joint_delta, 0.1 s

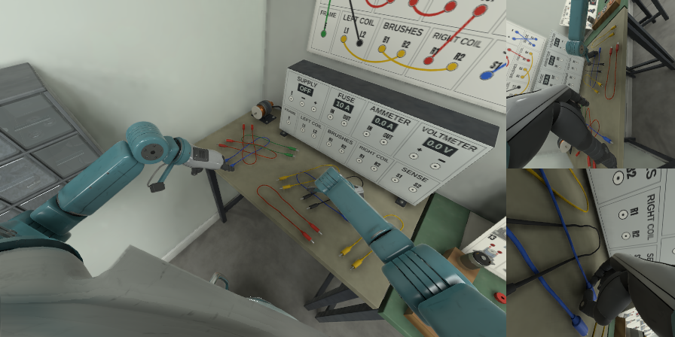R joints 47 0 -56 45 -10 -89 61, 532 -194 0, -25 -46 -85, 88 -47 0, 1, tips 18 34 106, 19 58 107, 6 44 71. L joints 3 47 -4 129 53 -70 -36, 406 272 163, 34 19 -92, -48 88 0, 71, tips 15 12 123, 15 -104 124, 6 -44 74. Torso joints 406. Base. Head 21 51. Camera 110 28 617, 59 23 -77, 36 -93 0

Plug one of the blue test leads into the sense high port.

R500514505550502463483499t501508496i502492496m500500498 L499500501500500500500501t500500500i500498500m500500500 B500500500
